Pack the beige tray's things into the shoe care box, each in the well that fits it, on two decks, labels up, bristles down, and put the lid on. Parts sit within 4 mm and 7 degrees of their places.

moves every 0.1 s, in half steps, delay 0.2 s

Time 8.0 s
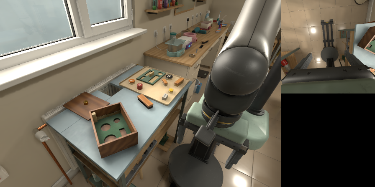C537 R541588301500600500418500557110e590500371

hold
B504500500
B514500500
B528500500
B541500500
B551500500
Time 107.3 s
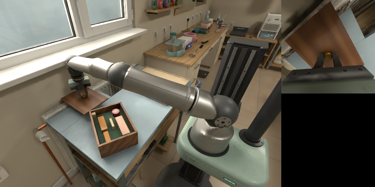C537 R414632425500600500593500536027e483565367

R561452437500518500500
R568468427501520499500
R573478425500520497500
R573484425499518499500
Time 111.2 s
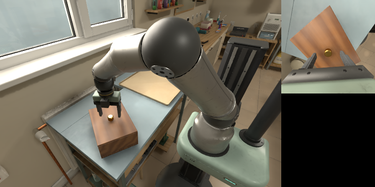C537 R464619373500600500600500491090e517522312

R501406501
R500430500
R500454500
R500478500
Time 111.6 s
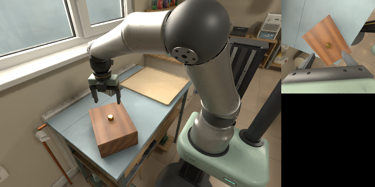C537 R465602373499600500600501491090e525516311

hold
hold
hold
hold
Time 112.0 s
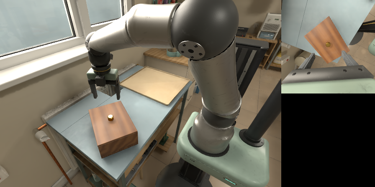C537 R465599373500600500600500491090e526515312

hold
hold
hold
hold
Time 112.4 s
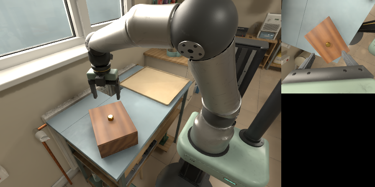C537 R465599373500600500600500491090e526515312

hold
hold
hold
hold
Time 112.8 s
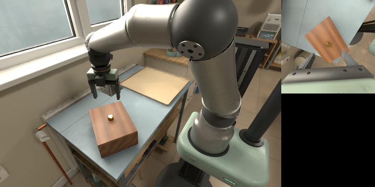C537 R465599373500600500600500491090e526515312

done
